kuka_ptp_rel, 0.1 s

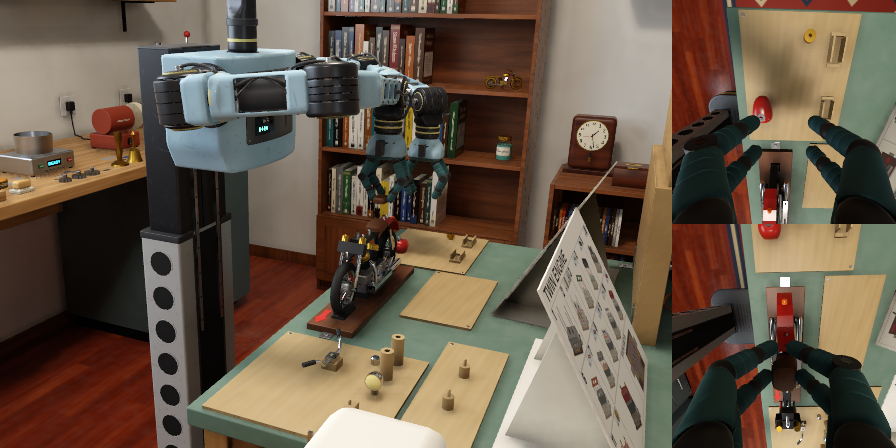R joints 97 -3 -96 94 97 -85 96, 334 97 1007, -1 -1 -100, 100 -1 -1, 7, tips 18 -13 129, 19 10 128, -19 20 131, -19 -20 131. L joints 101 87 -110 127 -95 82 41, 357 325 965, 0 0 -100, 100 2 0, 49, tips 19 33 131, 19 -33 131, -19 -32 131, -19 33 131. Torso joints 737. Base. Camera 803 -1242 1370, -38 88 -29, 91 40 2

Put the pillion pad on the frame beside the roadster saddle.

R: PTP_REL {A1 -0.77, A2 -0.83, A3 -0.93, A4 -0.81, A5 -0.86, A6 0.55, A7 -0.20}
R: GRIP(6.9)
L: GRIP(49.3)
